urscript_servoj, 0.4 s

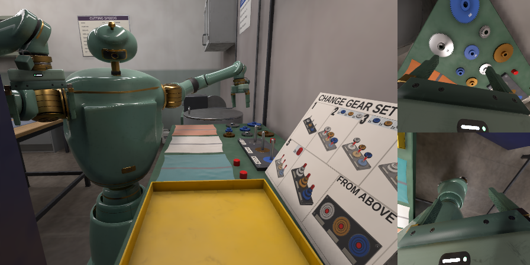R joints 127 61 -67 132 -109 145 -156, 331 -244 220, 0 0 -100, 0 -100 0, 110. L joints 99 133 -68 89 143 -128 89, 121 702 142, 11 3 -99, 99 -9 10, 110. Torso joints 202. Base. Camera 1017 -241 322, -79 56 -26, 58 81 -1
servoj([2.2196, 1.0563, -1.1748, 2.3086, -1.9005, 2.5318, -2.7249]) # right
rq_move(0) # right
servoj([1.7307, 2.3246, -1.1857, 1.5461, 2.4927, -2.2415, 1.5464]) # left
rq_move(0) # left
set_torso([0.202])
set_base([0.000, 0.000, 0.0000])

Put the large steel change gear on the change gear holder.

servoj([2.2237, 1.0553, -1.1743, 2.3068, -1.9001, 2.5347, -2.7263]) # right
servoj([1.6532, 2.4480, -1.1435, 1.5473, 2.4570, -2.2763, 1.5500]) # left
set_torso([0.201])
set_base([0.000, 0.000, -0.0006])
